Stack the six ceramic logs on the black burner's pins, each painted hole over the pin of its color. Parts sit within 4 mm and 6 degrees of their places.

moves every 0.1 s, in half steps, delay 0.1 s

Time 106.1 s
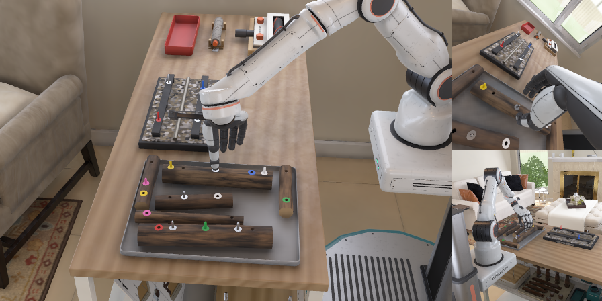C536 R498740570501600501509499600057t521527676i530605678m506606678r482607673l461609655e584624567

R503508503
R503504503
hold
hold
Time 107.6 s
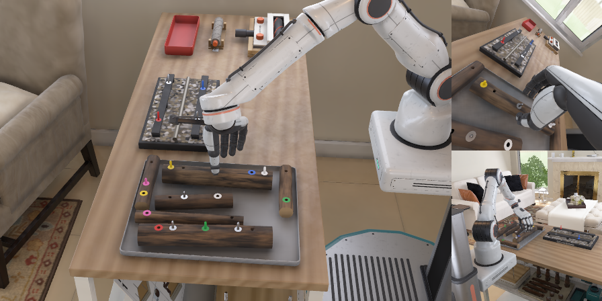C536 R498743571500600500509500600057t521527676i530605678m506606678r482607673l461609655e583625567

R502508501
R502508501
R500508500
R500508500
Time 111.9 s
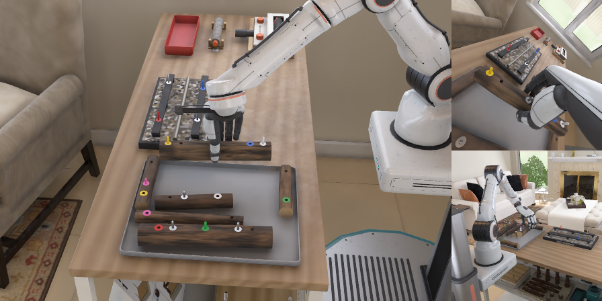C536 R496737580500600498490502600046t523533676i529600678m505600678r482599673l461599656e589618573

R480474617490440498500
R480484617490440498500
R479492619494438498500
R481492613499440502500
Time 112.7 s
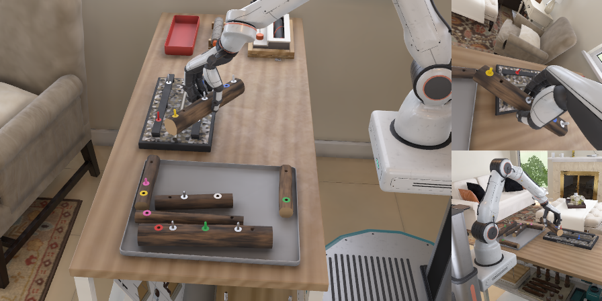C536 R489731625508599494419510558046t523533676i529600678m505600678r482599673l461599656e600610597

R492496555503472508500
R493496549503476508500
R492496546503478508500
R495498543501478507500
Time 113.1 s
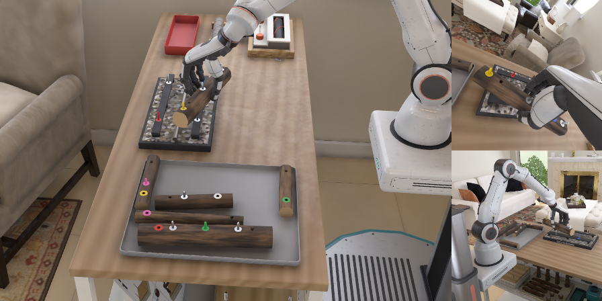C536 R487731638504600499407505537046t522533676i529600678m506600678r483599673l461599656e600611603

R496498542500478506500
R495498543500478504500
R495500543500478504500
R493500543500478504500
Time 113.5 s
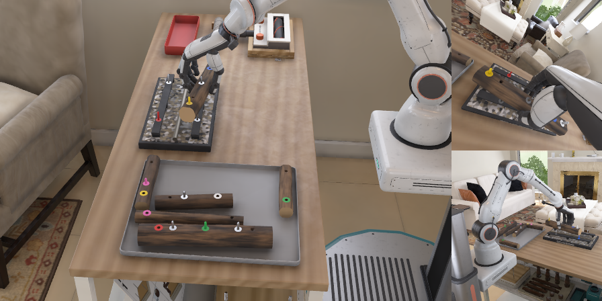C536 R486732647501600500402501521046t522533676i529600678m506600678r483599673l461599656e598613609

R495502537500480504500
R497502527501484503500
R499502517499490502500
R501502509
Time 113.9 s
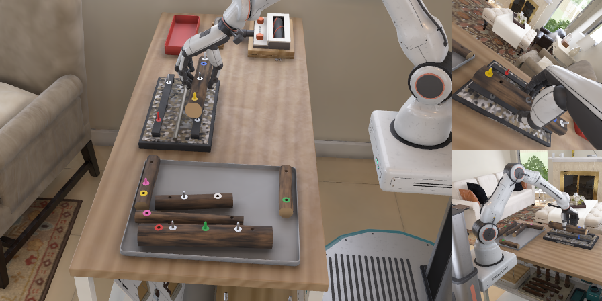C536 R484733656499600500400499506046t522533676i529600678m506600678r483599673l461599656e596616615

hold
R503498499502500501500
hold
hold
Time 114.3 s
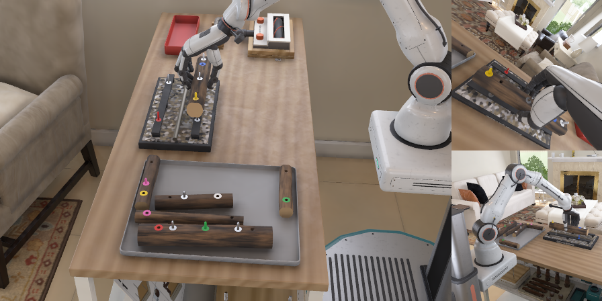C536 R484734657498600500400498504046t522533676i529600678m506600678r483599673l461599656e595617616

hold
hold
Rt499536489
R502496496
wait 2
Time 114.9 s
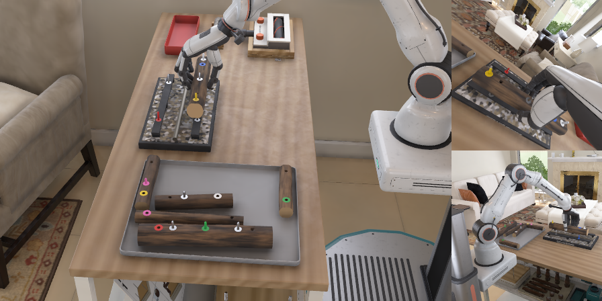C536 R484734657498600500400498504046t522533676i529600678m506600678r483599673l461599656e595617616

R503494499
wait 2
R503498499501500498500
R502502496503500499500
R502506496
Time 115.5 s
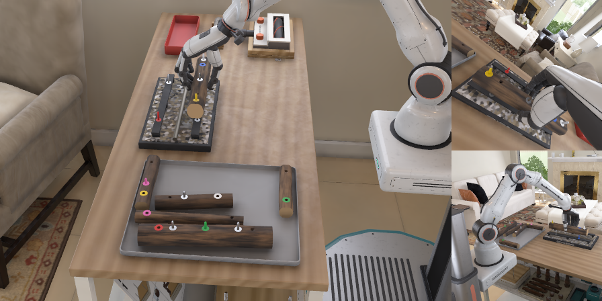C536 R484734656499600501400499504046t522533676i529600678m506600678r483599673l461599656e595617616

R503506497
R503506499
R503506499
R503506499
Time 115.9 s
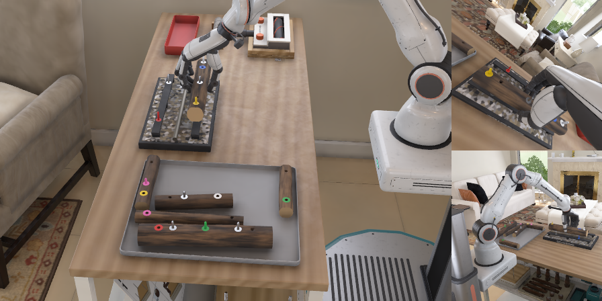C536 R484737656499600501400499504046t522533676i529600678m506600678r483599673l461599656e594618616

R503504499
R503504499
R502506501
R502506501
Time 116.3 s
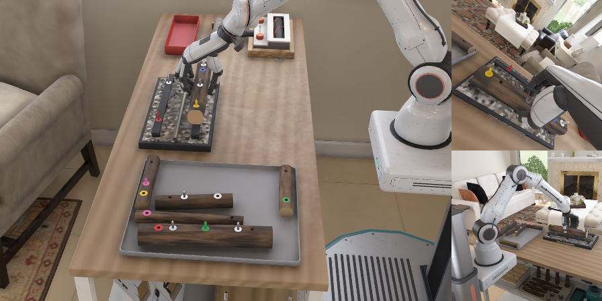C536 R484739656499600501400499504046t522533676i529600678m506600678r483599673l461599656e593618617

R503504499
R501504498
R501506498
R503506499
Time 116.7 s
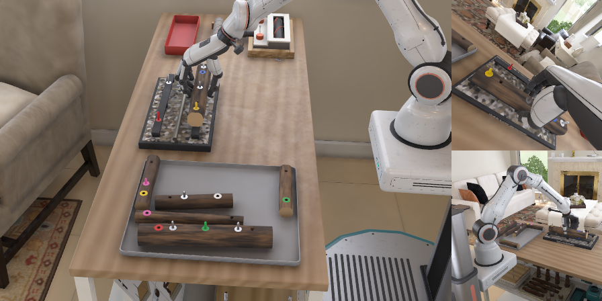C536 R484741656499600501400499504046t522533676i529600678m506600678r483599673l461599656e592619617

R503506499
R503504499
R503504499
R503502499
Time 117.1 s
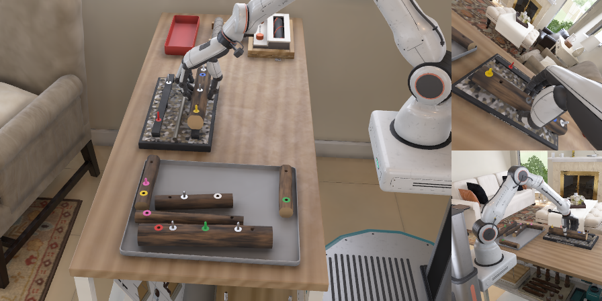C536 R484744656499600501400499504046t522533676i529600678m506600678r483599673l461599656e591620618

R503500499
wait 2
R502498501t499520495i500488497m500494498r500497499
Rt500502500i500499500m500499500r500499500
R503496499t500499500i500501500m500501500r500501500l500501500
Rt500499500i500502500m500502500r500502500l500502500
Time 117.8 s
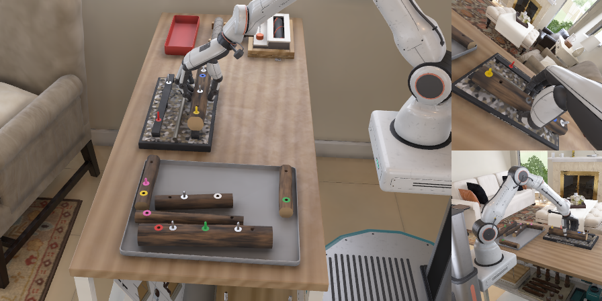C536 R484745656499600501400499504047t522532676i530600678m506600678r482599673l461599656e591621618

R503498499t500499500i500502500m500502500r500503500l500503500
Rt500498500i500502500m500502500r500503500l500504500
Rt500495500i500504500m500505500r500506500l500509500
Rt500496500m500503500
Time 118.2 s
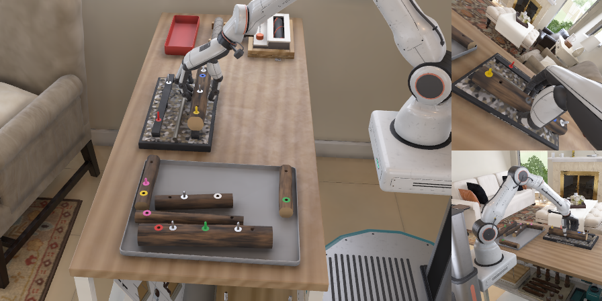C536 R484744656499600501400499504052t522530677i530603678m506603678r482603673l461602656e591620618

R503496499t500498500i500502500r500503500
R501482498501502498500
R502464494
R501444481500506500500
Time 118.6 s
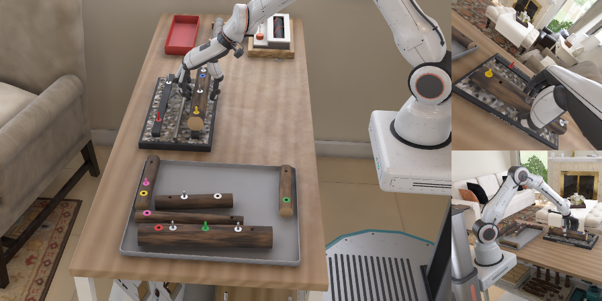C536 R484743656499600501400499504059t522526677i530606678m506606678r482607673l461610656e591620617

R504434465499510502500
R504442448502514501500
R505456435502518501500
R504468432500520500500
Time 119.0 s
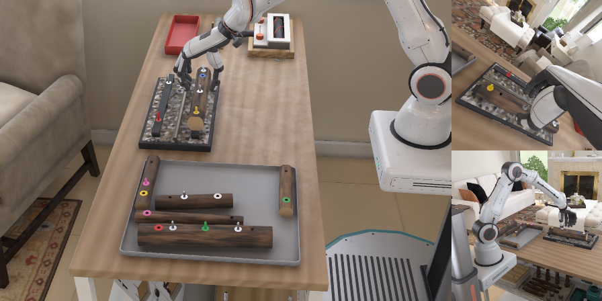C536 R484731649498600502401498512059t522526677i530606678m506606678r482607673l461610656e598613611

R504478437500518500500
R504486443500516500500
R505490446498516499500
R505492446498516499500
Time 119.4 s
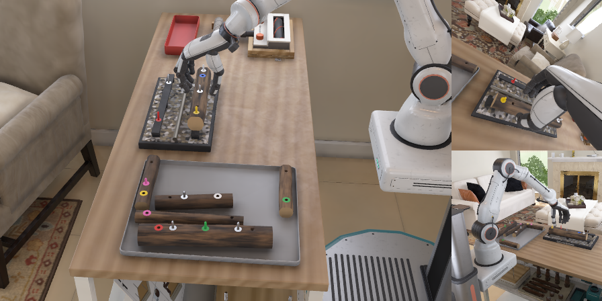C536 R485726636498600502403498526059t522526677i530606678m506606678r482607673l461610656e603609603

R508496445500516500500
R506496444500516500500
R506498438500518500500
R505500431500522500500
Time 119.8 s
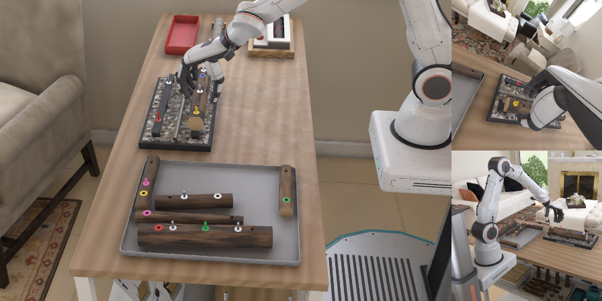C536 R486725624498600502407497537059t522526677i530606678m506606678r482607673l461610656e605607597

R507498421500524500500
R507498404500530500500
R509498385500536500500
R509500380502536501500
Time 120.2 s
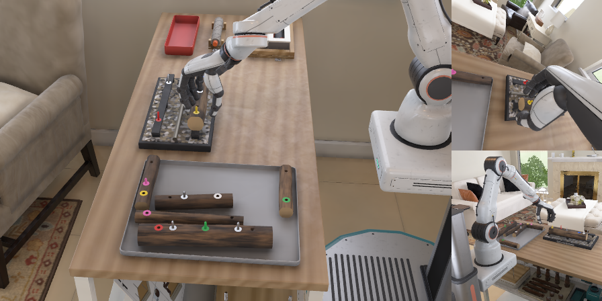C536 R487725606498600502416497555059t522526677i530606678m506606678r482607673l461610656e605607590

R509500378502536501500
R509500378500536500500
R509500378499536497500
R509502378499536497500
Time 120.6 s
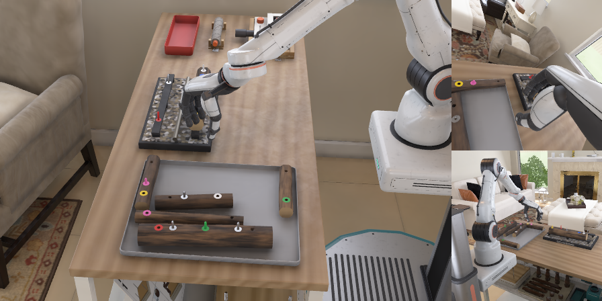C536 R488725580497600505435494576059t522526677i530606678m506606678r482607673l461610656e601610578

R509502378498536499500
R511502379498536499500
R511502379499536497500
R511506379499536497500
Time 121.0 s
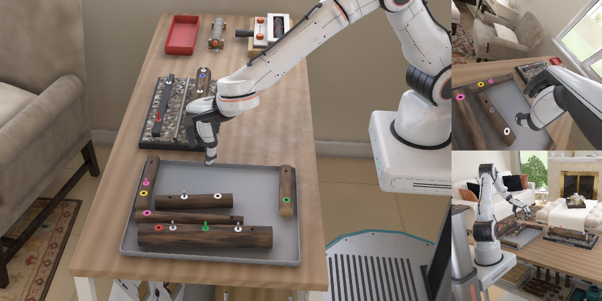C536 R489725553497600506459494591059t522526677i530606678m506606678r482607673l461610656e592619564

R509512385499536497500
R507520388499534497500
R506532401498530499500
R509548415498524499500
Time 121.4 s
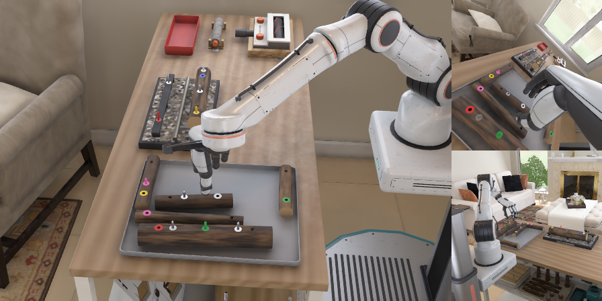C536 R490727528499600507485492599059t522526677i530606678m506606678r482607673l461610656e583636548

R508558434498520499500
R504560458496512498500
R502554479496506498500
R502536494
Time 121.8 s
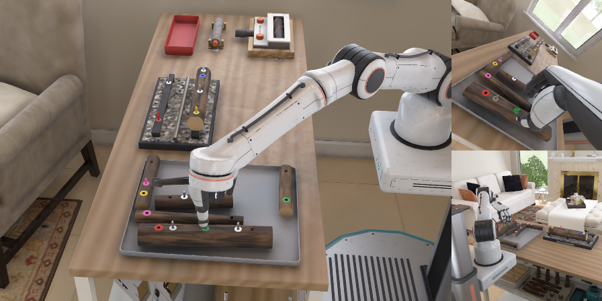C536 R491738513500600508501492600059t522526677i530606678m506606678r482607673l461610656e577658537

R502520501
R501508503
R501504503
hold
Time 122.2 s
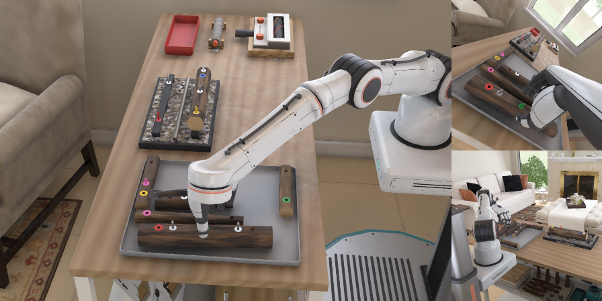C536 R491744512500600507502493600059t522526677i530606678m506606678r482607673l461610656e576661536

hold
R502498501
hold
hold
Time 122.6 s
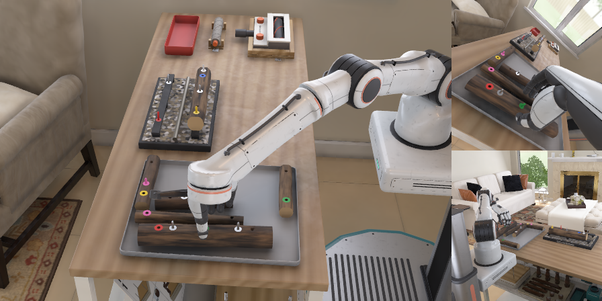C536 R491744512500600507502493600059t522526677i530606678m506606678r482607673l461610656e576661537

R503502503
R503506503
R503508503
R503508503
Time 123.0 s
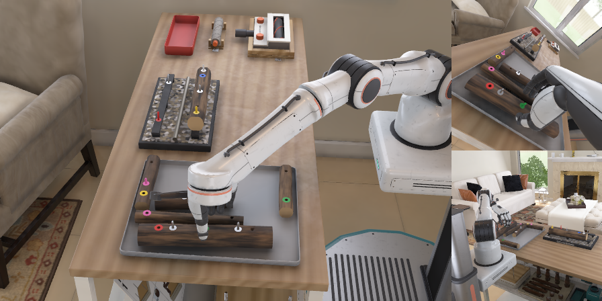C536 R491745512500600507502493600059t522526677i530606678m506606678r482607673l461610656e576662536

R501508503
R501508503
R502508501
R504508502
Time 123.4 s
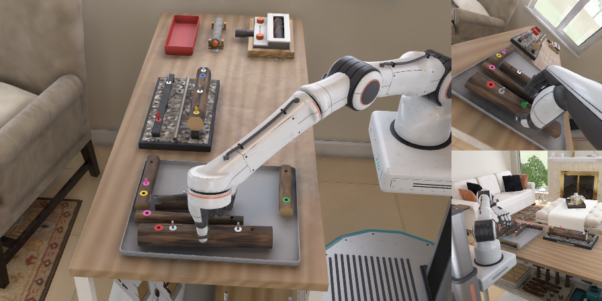C536 R491748512500600507502493600059t522526677i530606678m506606678r482607673l461610656e575663536

R504510502
R503508503
R501508503
R501508503
